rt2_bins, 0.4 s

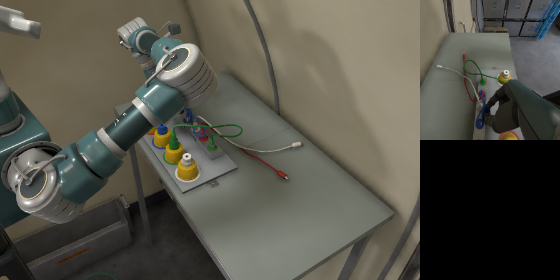R 510 11 158, 57 5 -82, -43 -83 -35, 1, tips 14 35 124, 16 58 126, 6 45 63, -10 43 56, -20 38 54. Base. Camera -13 -707 794, 49 56 -67, 75 -66 0

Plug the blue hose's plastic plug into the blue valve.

0 83 138 102 129 128 129 255 128 128 128 128 128 128 128 128 128 128 128 128 127 127 129 128 128 128
